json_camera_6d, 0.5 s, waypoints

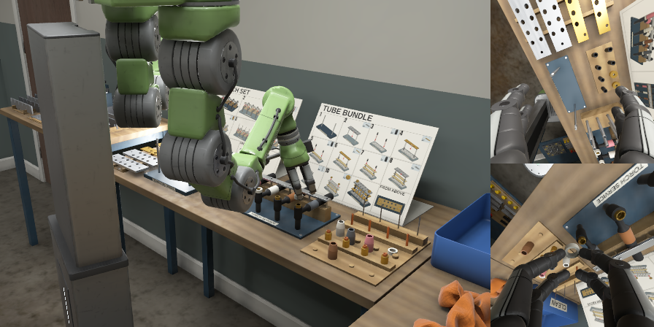R 160 73 1338, 30 88 36, -11 -34 93, 19, tips 18 -17 146, 18 18 147, -18 12 145, -18 -12 145. L -255 -158 1716, 0 93 36, 92 -14 37, 126, tips 18 74 147, 18 -74 147, -18 -74 147, -18 74 147. Base. Camera 1529, 0 -93 -35
{"right": {"position": [0.160, 0.073, 1.338], "rotation": [-0.946, 0.323, 0.009, -0.109, -0.343, 0.933], "gripper": 0.019, "thumb": [0.018, -0.017, 0.146], "index": [0.018, 0.018, 0.147], "middle": [-0.018, 0.012, 0.145], "ring": [-0.018, -0.012, 0.145]}, "left": {"position": [-0.255, -0.158, 1.716], "rotation": [-0.395, -0.327, 0.859, 0.919, -0.142, 0.369], "gripper": 0.126, "thumb": [0.018, 0.074, 0.147], "index": [0.018, -0.074, 0.147], "middle": [-0.018, -0.074, 0.147], "ring": [-0.018, 0.074, 0.147]}, "base": [0.000, 0.000, 0.000]}

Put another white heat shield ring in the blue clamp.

{"right": {"position": [0.108, 0.054, 1.413], "rotation": [-0.884, 0.407, -0.229, -0.376, -0.330, 0.866], "gripper": 0.005, "thumb": [0.018, -0.014, 0.145], "index": [0.018, 0.013, 0.145], "middle": [-0.018, 0.012, 0.145], "ring": [-0.018, -0.012, 0.145]}, "left": {"position": [-0.256, -0.158, 1.717], "rotation": [-0.395, -0.326, 0.859, 0.919, -0.142, 0.369], "gripper": 0.126, "thumb": [0.018, 0.074, 0.147], "index": [0.018, -0.074, 0.147], "middle": [-0.018, -0.074, 0.147], "ring": [-0.018, 0.074, 0.147]}, "base": [0.000, 0.000, 0.000]}
